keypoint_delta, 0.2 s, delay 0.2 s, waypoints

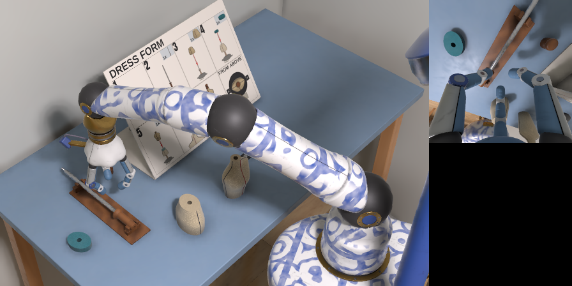R -238 1193 1091, 1 100 0, 65 -1 76, 34, tips 0 -25 147, 21 12 146, -21 12 146. Base. Camera 1288, 0 70 72, 100 0 0

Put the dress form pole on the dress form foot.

R489519498493500498502500502t500500500i500500500m500500500 B500500500
